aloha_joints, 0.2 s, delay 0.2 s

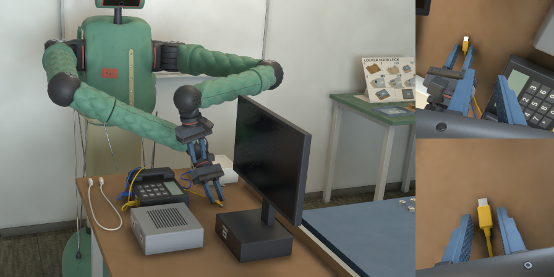R joints 90 2 -114 91 -137 57 89, 795 278 20, 60 25 -76, 38 -92 0, 31. L joints 93 36 -92 91 -94 102 69, 846 190 202, -6 23 -97, 23 -94 -24, 27. Torso joints 631. Base. Camera 2467 -237 828, -91 26 -32, 25 97 5
[1.617, 0.624, -1.612, 1.594, -1.634, 1.779, 1.197, 0.25, 1.575, 0.043, -1.987, 1.592, -2.384, 0.995, 1.559, 0.28, 0.631, 0.000, 0.000, 0.000]

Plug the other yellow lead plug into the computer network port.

[1.614, 0.624, -1.613, 1.593, -1.636, 1.776, 1.197, 0.25, 1.571, 0.044, -1.988, 1.588, -2.387, 0.986, 1.551, 0.24, 0.634, 0.000, 0.000, 0.000]
